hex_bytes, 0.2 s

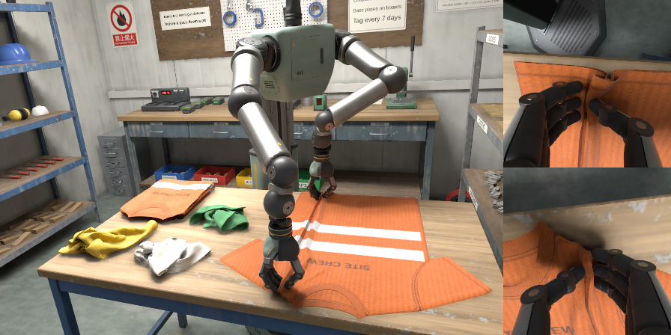R 33 632 862, -1 100 0, -93 -1 36, 10, tips 0 -12 141, 23 15 145, 0 16 144, -23 16 144. L 229 632 1409, -2 100 0, 94 2 -35, 8, tips 0 11 141, 23 -14 144, 0 -15 144, -23 -14 145. Base. Camera 1449, -3 33 94, 100 8 0

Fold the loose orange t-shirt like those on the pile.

800800800800800800CA880077881A800871817800871813800869809800800800800800800CAC800880818800787816800797814800787816800800800
